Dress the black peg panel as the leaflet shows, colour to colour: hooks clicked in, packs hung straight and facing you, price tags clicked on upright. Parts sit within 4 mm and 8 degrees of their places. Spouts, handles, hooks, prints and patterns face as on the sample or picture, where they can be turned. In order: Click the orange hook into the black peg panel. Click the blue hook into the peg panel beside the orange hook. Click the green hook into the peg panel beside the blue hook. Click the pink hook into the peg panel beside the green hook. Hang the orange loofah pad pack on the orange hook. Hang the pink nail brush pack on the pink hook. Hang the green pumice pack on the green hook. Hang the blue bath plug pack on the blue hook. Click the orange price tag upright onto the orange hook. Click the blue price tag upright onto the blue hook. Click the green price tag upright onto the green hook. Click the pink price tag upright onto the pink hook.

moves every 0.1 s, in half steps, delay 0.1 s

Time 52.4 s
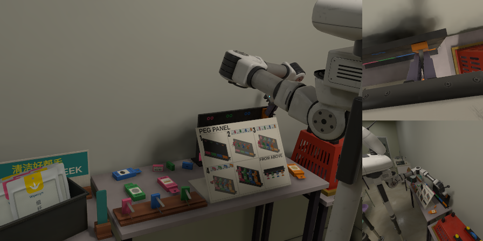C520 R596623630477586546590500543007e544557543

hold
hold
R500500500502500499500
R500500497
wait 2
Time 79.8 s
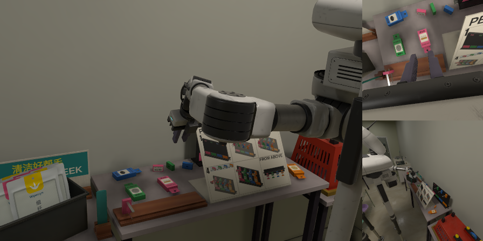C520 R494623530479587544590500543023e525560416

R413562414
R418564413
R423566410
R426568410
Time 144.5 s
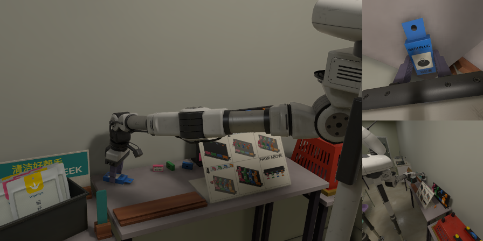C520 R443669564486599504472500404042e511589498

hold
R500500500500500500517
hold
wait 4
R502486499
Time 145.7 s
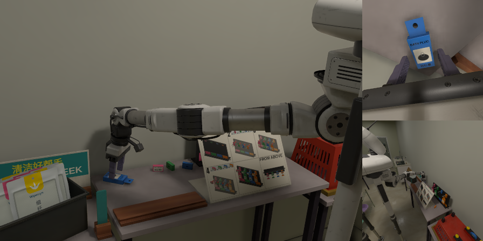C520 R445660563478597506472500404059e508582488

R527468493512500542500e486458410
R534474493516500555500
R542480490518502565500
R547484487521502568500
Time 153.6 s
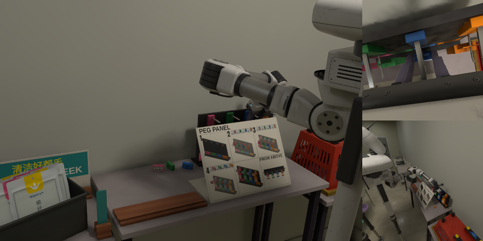C520 R577630618478587545590500543047e527562528

hold
R500496497
R506478488
R511452478501500502483
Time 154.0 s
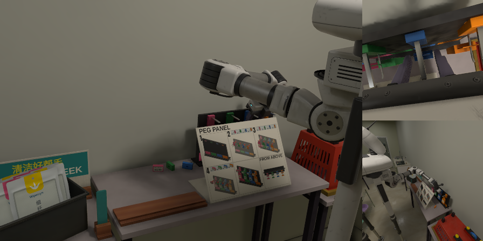C520 R577629618478587544590500543047e527561528

R519422467501498502500
R530406462501494502500
R551416475504488502500
R574442487505484504500
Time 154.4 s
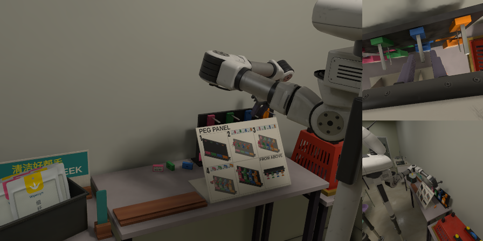C520 R582614611476586545589501546030e528551527

R596482491506480505500
R608514483506480505500
R606540470508480504500
R594554459508478504500
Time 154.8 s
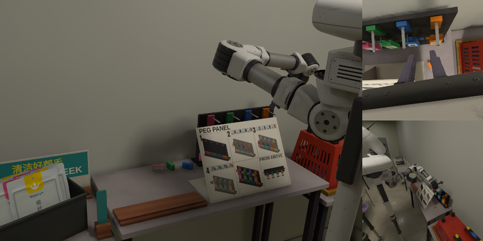C520 R604612608467582546581500559030e543550541

R564578455506478505500
R535602459506480505500
R508618463506480505500
R496620466506482505500
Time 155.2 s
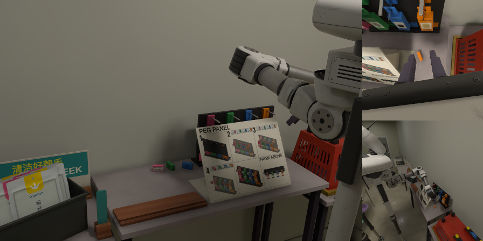C520 R613628600458579545573500569030e554560550

R493618469503482505500
R493612473503484505500
R495594482
R498568490503496500500e511536505
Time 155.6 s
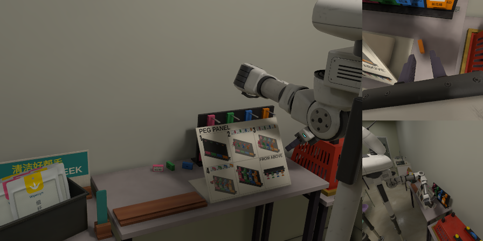C520 R611654595450576542564500577030e559574553

R498536497e509516503
hold
hold
hold
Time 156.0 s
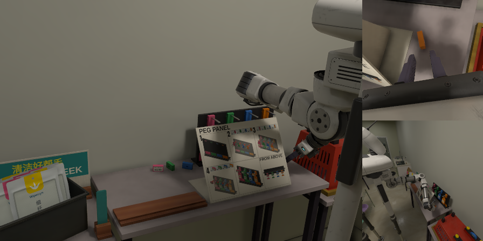C520 R611658594450575542563499577030e560576554

R492512506
R483526514
R475536520
R476538522
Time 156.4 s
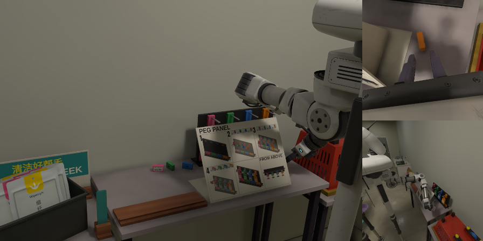C520 R608663597450576542563499577030e559577553

R478536520
R481532518
R485520510
hold
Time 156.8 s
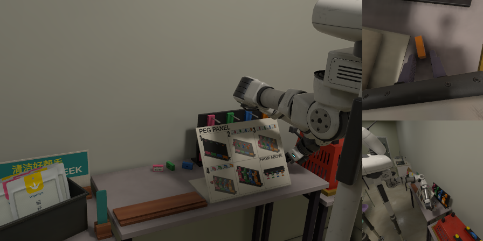C520 R604669600450576542563499577030e558581552

hold
R500498500500500500470
hold
hold
hold
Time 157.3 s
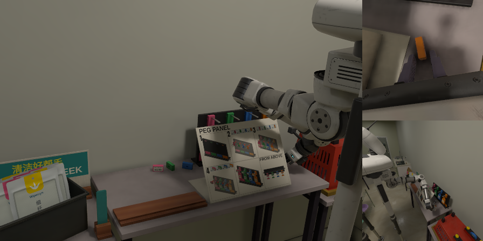C520 R604669600450576542563499577021e558580552

hold
hold
hold
hold
R508474497
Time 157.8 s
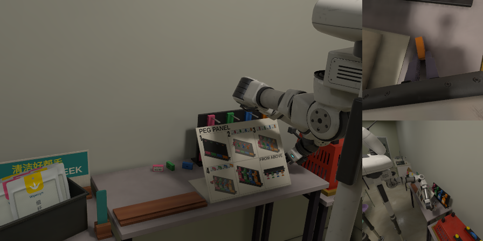C520 R604669600450576542563499577013e558580552

R514444495500494500500
R516410499500480500500
R511392502498462501500
R504386509498444501500
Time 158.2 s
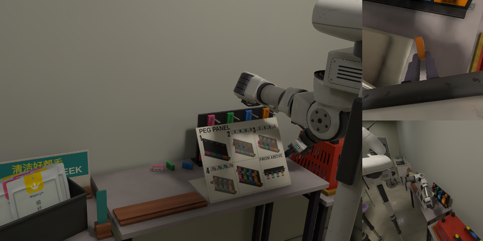C520 R607650600443576532549499587013e559574553

R499392513498432501500
R499398520498426501500
R502400523498424501500e586368515
R505402531500424503500e603350511
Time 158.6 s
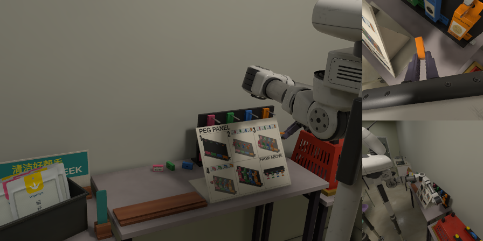C520 R607633602435576504507501600013e569564557

R507396541504424502500e602380502
R511430541500434497500e581460504
R506462544499450498500
R499500537500470500500
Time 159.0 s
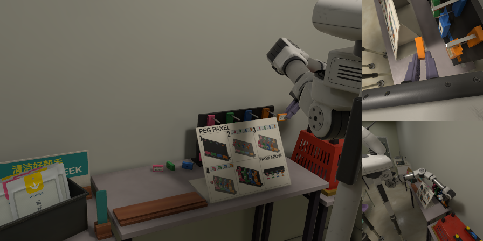C520 R609616612442577474459500591013e587550558

R493528529
R491530516
hold
hold
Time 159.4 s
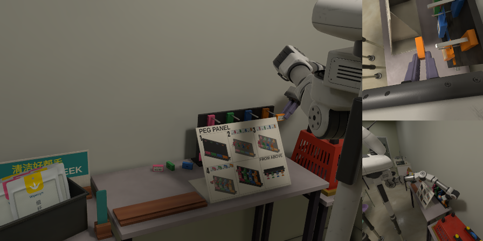C520 R608620615442577473457499590013e591555559

hold
hold
R499500506
R499500508
R497500509
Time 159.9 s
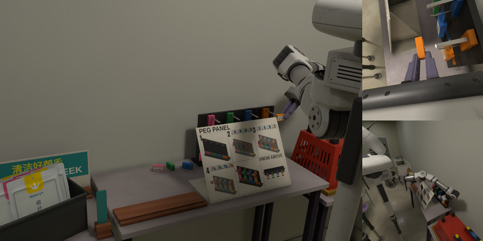C520 R608620615442577473457499590013e591555559

R495500511
R494500512
R494502512
R494502512
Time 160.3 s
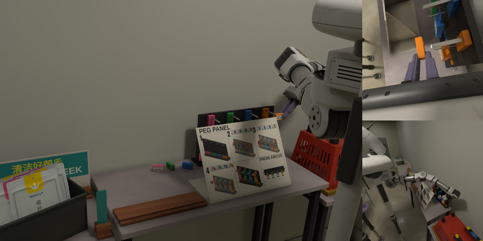C520 R607620617442577473457499590013e592557560

R495500511
R495500511
R495500511
R495500511
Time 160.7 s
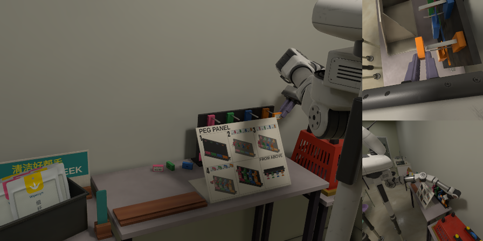C520 R606620620442577473457499590013e594558560

R495500511
R494500512
R494500512
R495500513
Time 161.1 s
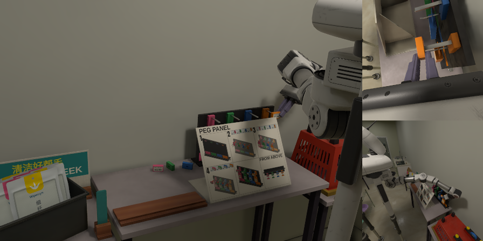C520 R605620621442577473456499590013e596559560

R493502517
R498502501500500500500
hold
hold
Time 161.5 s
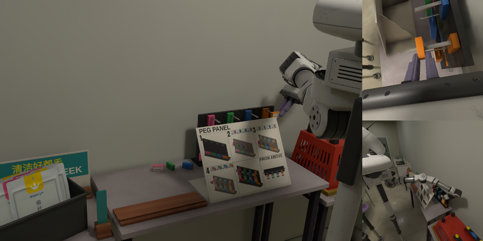C520 R605620621442577472456499590013e595559560

R500502503
hold
hold
R500502500
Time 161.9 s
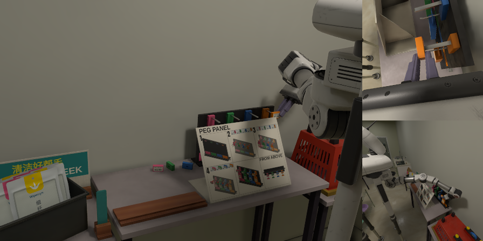C520 R605620621442577473456499590013e596559560

hold
R502500499500500500500
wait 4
R502500499500500500516
hold
hold
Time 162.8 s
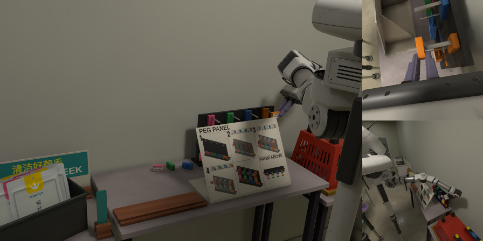C520 R605620621442577473456499590013e595559560

hold
hold
hold
R508488504
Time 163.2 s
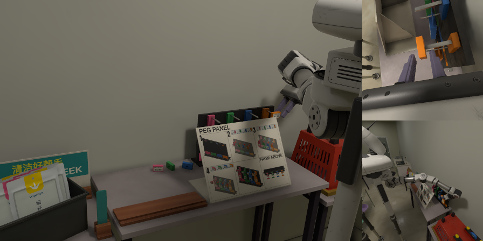C520 R606620621442577473456499590029e595559560

R522464511
R508442511502496496537
R464430501505488489500
R413438487509482484500
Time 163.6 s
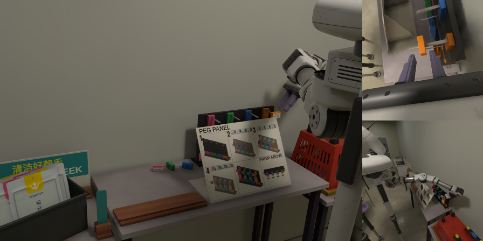C520 R603608622447580472452499588029e595555559

R382460475512478482500
R373484464512478482500
R374500451512478482500
R378510441513478484500
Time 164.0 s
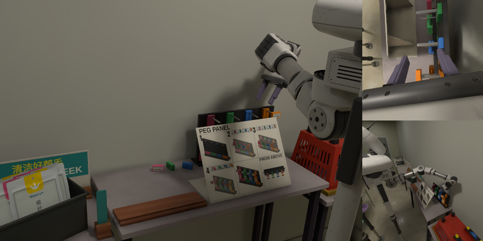C520 R578606614461588472439498579066e566543551

R381514434516478484500
R383518430516478484500
R385520426516478484500
R387524425514478485500e391496396
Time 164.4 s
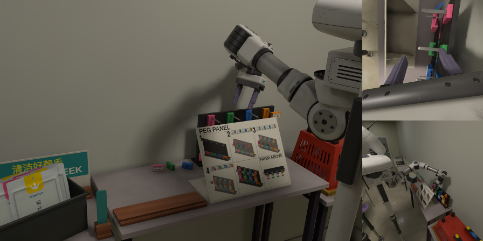C520 R557609602473594477429497570066e540537533

R388524427514476485500e395516391
R388532430516476484500e408520389
R387540435519476485500e422518388
R391554444519476485500
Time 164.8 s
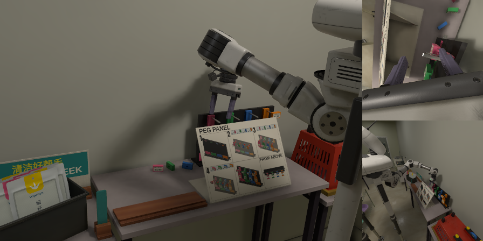C520 R531617586488598487417497556066e521540510

R397572460521474485500
R409594485521472485500
R430612515521474488500e474568479
R451622539520476491500
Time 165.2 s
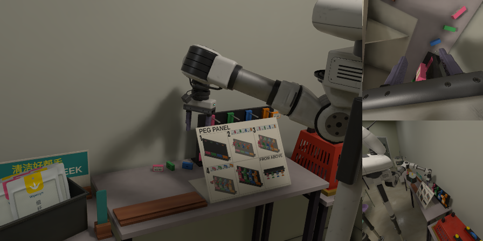C520 R515634584498600498409499541066e512551498

R468624552519478492500
R478612545515484494500
R487592531510490498500
R493560515
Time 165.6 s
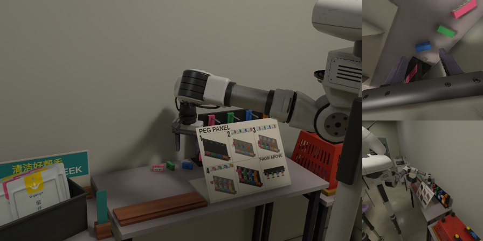C520 R509658592502600509405499530066e511567502

R500526507503498500500
hold
R500500500
hold
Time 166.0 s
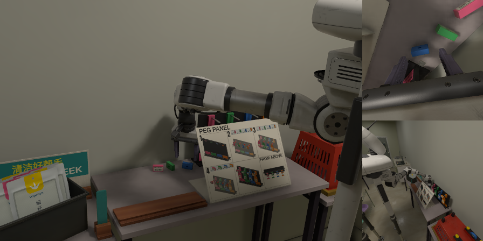C520 R509660593502600510404499529066e511569503

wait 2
R500518503
R501538504
R502552506
R502546506
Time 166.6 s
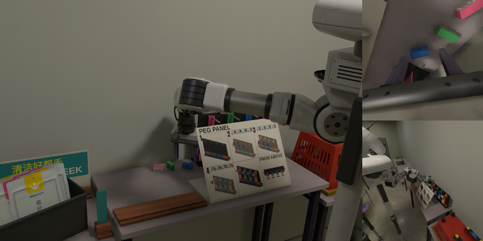C520 R509666593502600510404499529066e512573504

R502528503
hold
R500500500
R500500500500500500460
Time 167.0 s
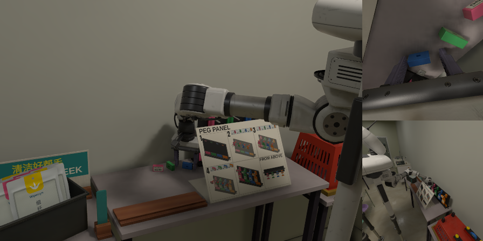C520 R509670594502600510404499529066e512575505

R500500500500500500460
R500500500500500500460
R500500500500500500460
R500500500500500500460
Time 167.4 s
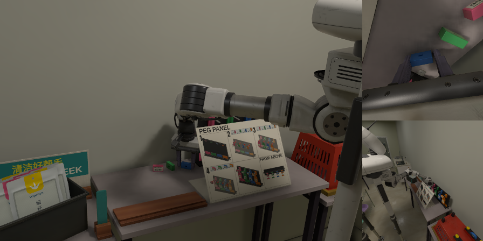C520 R509670594502600510404499529041e512575505

R500500500500500500490
R500500500500500500490
R500500500500500500490
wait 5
R500472500500502500500
R499440498500506500500
R497402495500518500500
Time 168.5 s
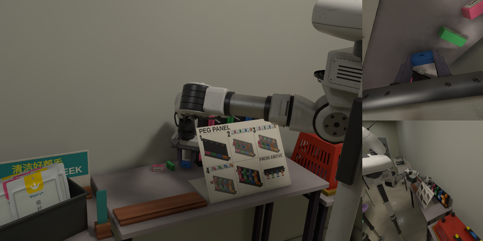C520 R509662593502600510405499532041e512571504

R496384491500532500500
R495372486500550500500
R496370481499564498500
R499370481499572498500
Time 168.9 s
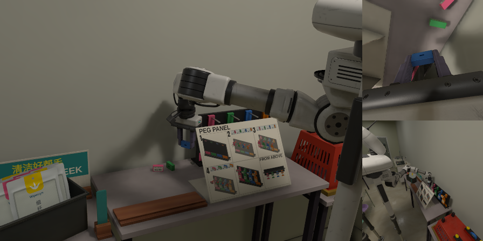C520 R509640591505600508419499559041e511559498

R507374483500576500500
R524386488500576500500
R544400496500578500500
R568418506499578498500
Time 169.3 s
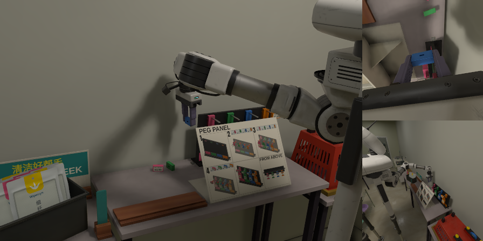C520 R513616588508600504461499592041e512549495

R590436513500578500500
R611458520500574500500
R622472525500572500500
R629484527499572498500
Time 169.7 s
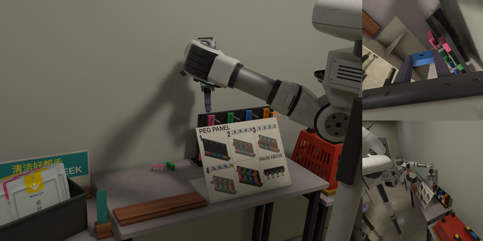C520 R534606592509600499513500599041e516546503

R629494525500574500500
R629512520500572500500e527518564
R627526519500572500500
R624538521499570498500
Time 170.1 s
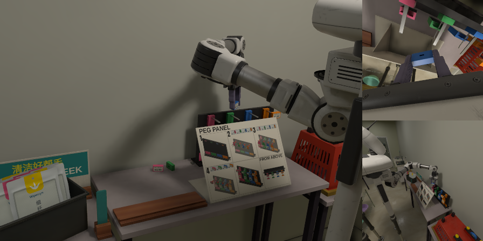C520 R561607596507600494560501580041e522548516

R618540525502568499500
R600540528502558499500
R577542530500546500500
R541544527500528500500
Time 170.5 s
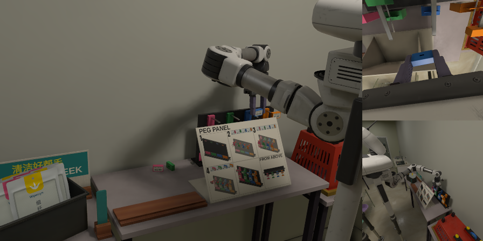C520 R581616602504600491587501548041e531554530

R513544525500514500500
R499528516
R497512507
hold
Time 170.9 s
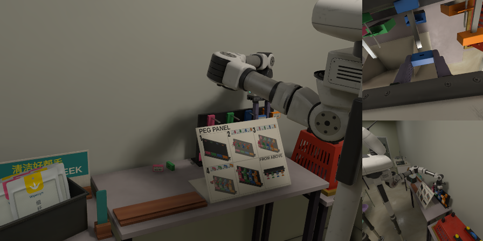C520 R583622605503600491590501543041e533557534

hold
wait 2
R498500504
R497500507
R497500507
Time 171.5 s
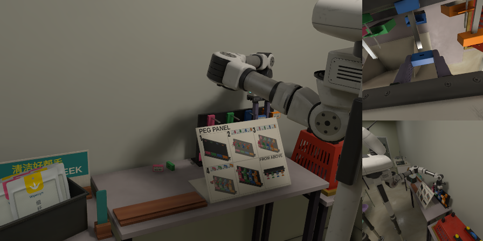C520 R582622606503600491590501543041e533557534

R497500507
R496500508
R495500511
R495500511
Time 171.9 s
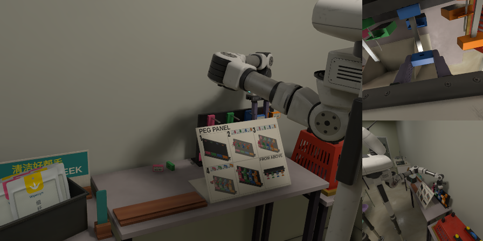C520 R582622608503600491590501543041e534558535

R494500512
R494500512
R494500512
R494498512
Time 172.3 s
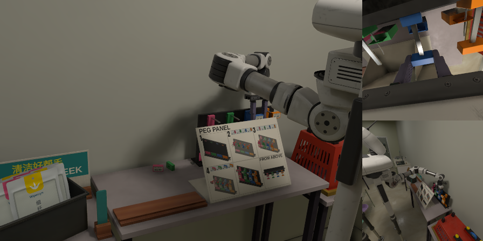C520 R581622610503599491590501543041e535558536

R494498512
R491498516
R489498520
R498500501
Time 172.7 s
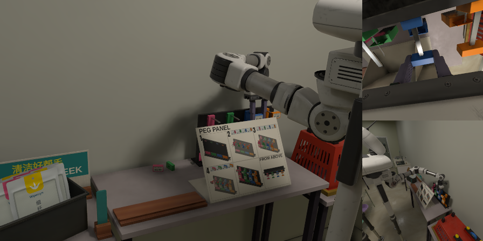C520 R581622610504599490590501543041e536558536

hold
hold
hold
hold
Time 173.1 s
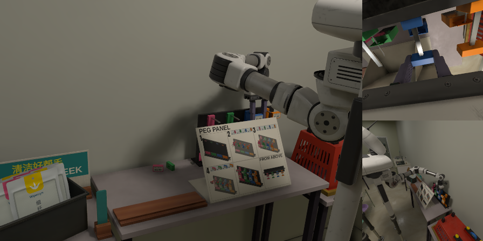C520 R581622610503600491590501543041e535558536

hold
R498498501
R499498498
hold
hold
R500498497500500500516
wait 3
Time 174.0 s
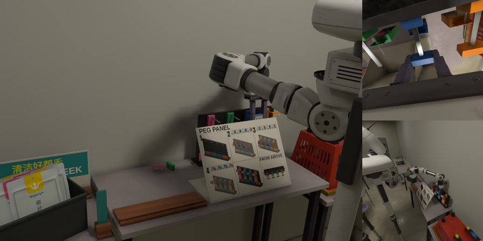C520 R581622610503600491590501543042e535558536

hold
R500498500
R498496501
R497474502
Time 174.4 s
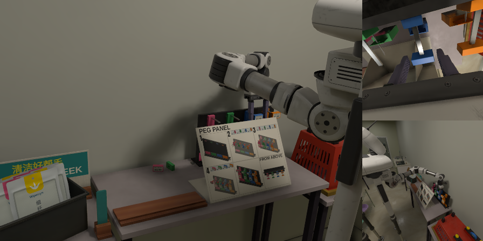C520 R581621610503600491590501543057e535558536

R492448499500496500509
R466434480501482502500
R438438456503466500500
R411452435503452500500
